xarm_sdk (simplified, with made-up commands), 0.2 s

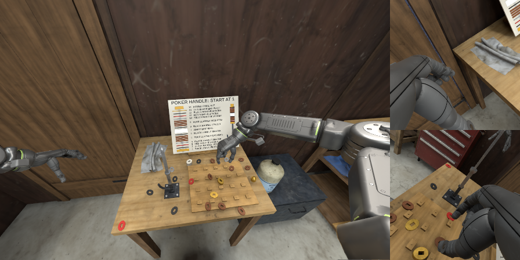R 457 -214 166, -20 6 -98, 2 100 6, 24, tips 12 14 105, 13 64 105, 5 37 63, -8 34 56, -18 33 50. L 522 370 202, -9 -33 -94, -97 26 0, 81, tips 13 10 103, 18 -89 104, 3 -90 105, -11 -90 102, -24 -88 86. Base. Camera 138 -17 620, 76 -16 -62, -21 -98 0
right.set_servo_cartesian([457.2, -214.4, 166.5, 176.4, -11.5, 179.7])
right.set_gripper_position(250)
right.move_thumb(12.0, 14.2, 104.6)
right.move_index(13.0, 64.3, 105.0)
right.move_middle(5.1, 36.7, 62.7)
right.move_ring(-8.3, 33.6, 55.7)
right.move_little(-18.1, 33.0, 50.3)
left.set_servo_cartesian([521.7, 369.6, 202.3, 179.7, -19.9, -104.8])
left.set_gripper_position(850)
left.move_thumb(12.6, 10.3, 103.3)
left.move_index(17.7, -89.1, 104.2)
left.move_middle(3.4, -89.5, 105.2)
left.move_ring(-10.5, -90.1, 102.1)
left.move_little(-23.7, -87.9, 85.7)
base.move(0.0, 0.0, 0.0)

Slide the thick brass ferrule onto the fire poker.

right.set_servo_cartesian([457.3, -214.3, 110.3, 177.6, -8.8, 194.2])
right.set_gripper_position(252)
right.move_thumb(11.9, 14.0, 104.4)
right.move_index(13.0, 64.6, 105.0)
right.move_middle(5.4, 36.7, 62.6)
right.move_ring(-8.3, 33.6, 56.0)
right.move_little(-17.2, 33.1, 50.4)
left.set_servo_cartesian([522.4, 370.7, 201.0, 179.9, -19.8, -104.8])
base.move(0.0, 0.2, 0.0)
